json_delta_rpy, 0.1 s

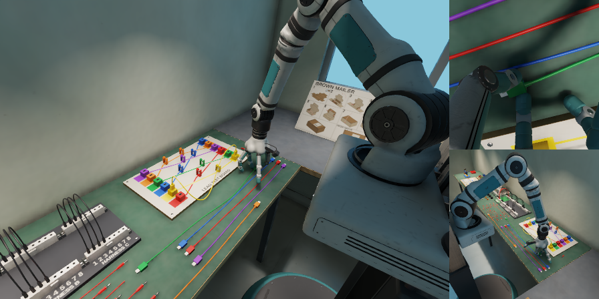R 432 -233 779, -4 5 -100, 97 23 -2, 42, tips 0 -18 148, 111 -36 129, 34 46 147, -8 10 147, -112 -37 129. Base. Camera 162 532 1367, 41 -74 -54, -85 -52 7

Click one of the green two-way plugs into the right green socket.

{"arm": {"position": {"x": 0.2, "y": 0.3, "z": 5.1}, "grip": 0.25}}
